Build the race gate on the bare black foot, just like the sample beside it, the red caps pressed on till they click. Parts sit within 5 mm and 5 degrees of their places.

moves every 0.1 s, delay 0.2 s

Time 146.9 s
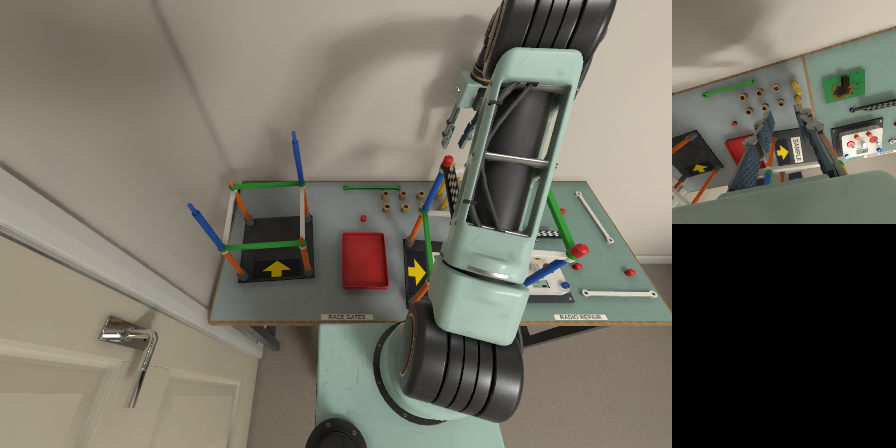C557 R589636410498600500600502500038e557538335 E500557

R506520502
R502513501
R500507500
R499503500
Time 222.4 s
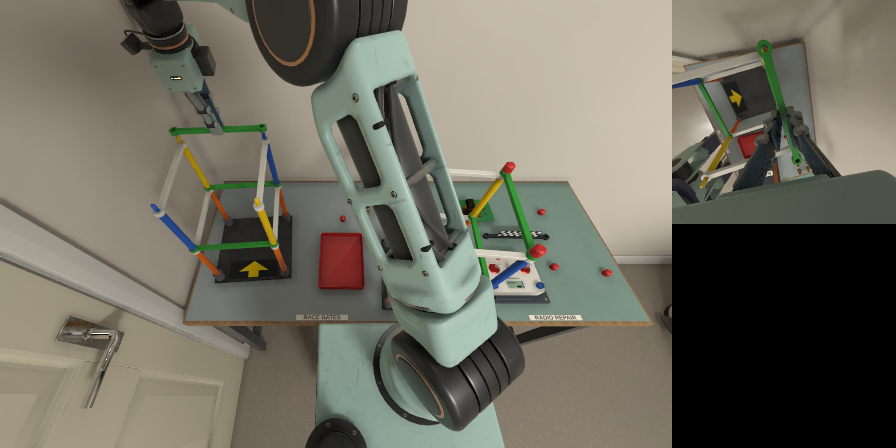C557 R432599382498599515493485599011e499521314 E500557

R501506500
R500506500
R500505500
R500505500
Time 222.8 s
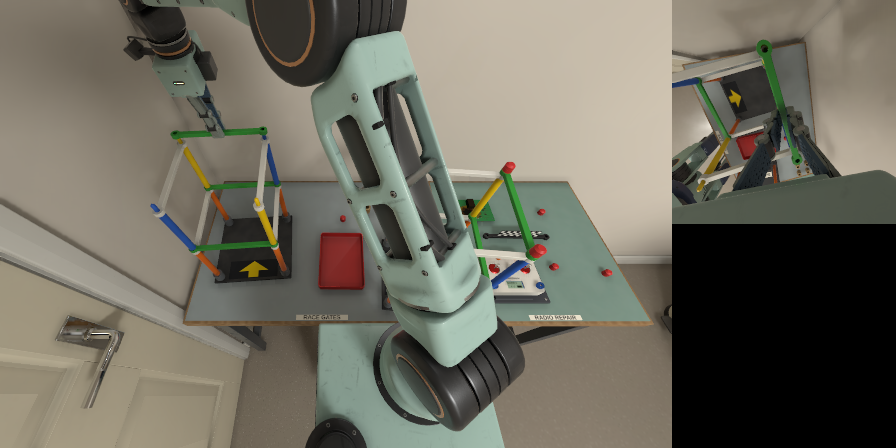C557 R432601382498599515492485598011e499521314 E500557

R500506500
R500506500
R500505500
R500505500
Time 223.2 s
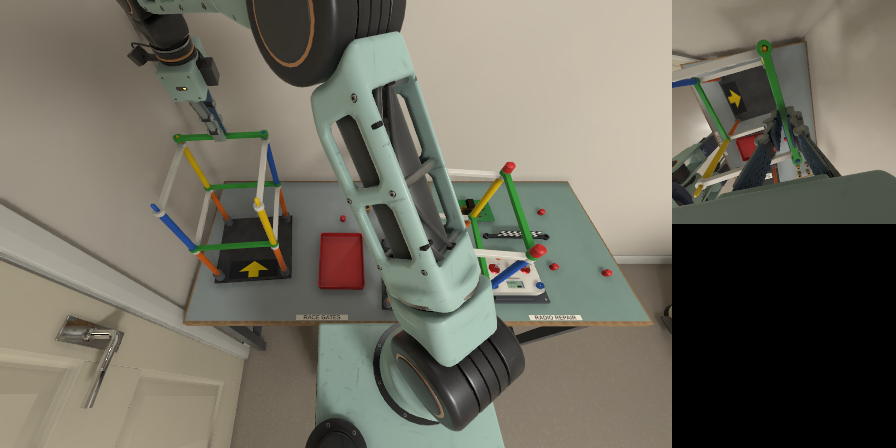C557 R432603382498599515492485598011e499521314 E500557

hold
hold
R500502500500500500521
hold
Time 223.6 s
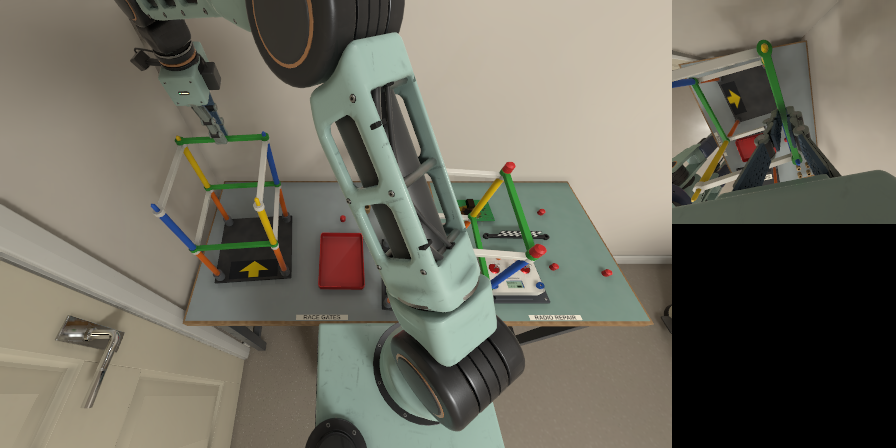C557 R432605382498599515492485598011e499522315 E500557

hold
hold
R500499500
hold
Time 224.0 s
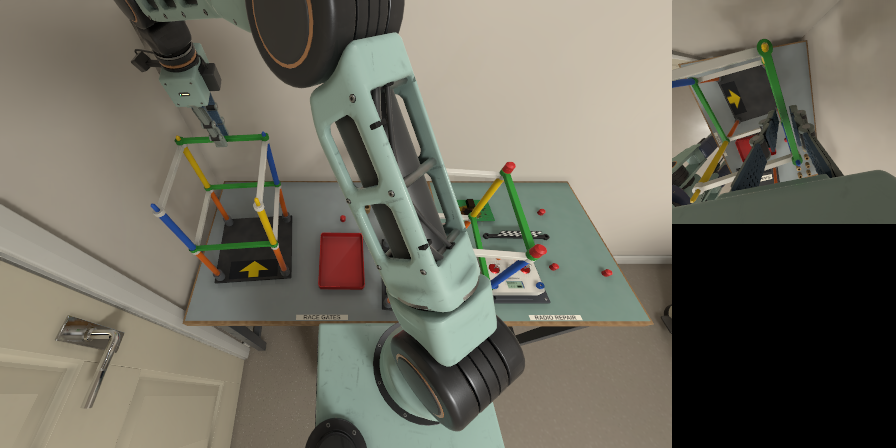C557 R432605382498599515492485598032e499522314 E500557

R500498500
R503491500
R508483500
R524481501499501500500
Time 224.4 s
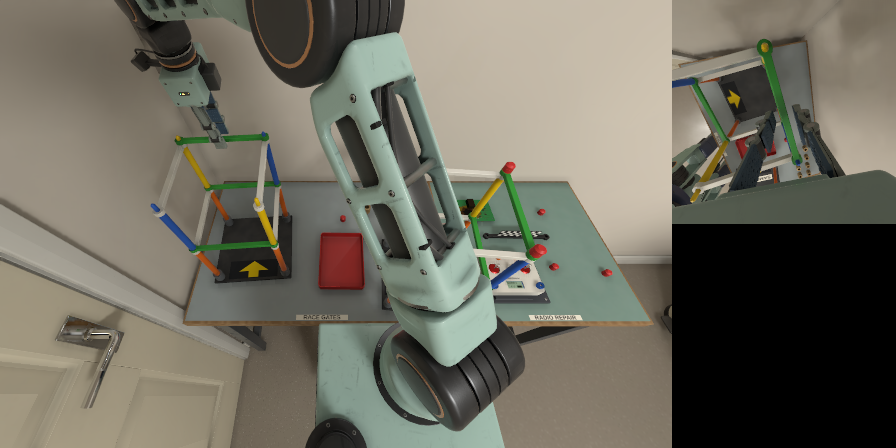C557 R432605382498599515492485598032e499521314 E500557

R539484501
R550491502
R553498501498500500500
R553503501498501499500
